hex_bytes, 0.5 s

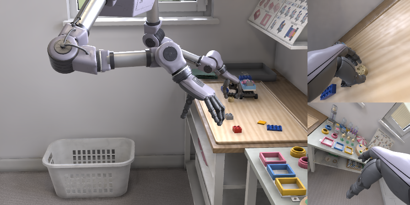R 145 477 1191, 0 100 0, 95 0 -31, 96, tips 15 -12 123, 26 105 124, 5 106 125, -16 106 122, -40 102 103. L 398 696 2029, 0 100 0, -100 0 -6, 39, tips 15 -21 124, 23 -74 125, 5 -75 125, -11 -40 65, -27 -38 59. Base. Camera 732, 0 34 94, 100 1 0

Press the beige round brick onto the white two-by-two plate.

80080080080080080000080080080080080080080080080080080080080080080080480284B800800800A307FF7E68007FF838800800830800800800800800800800800800800
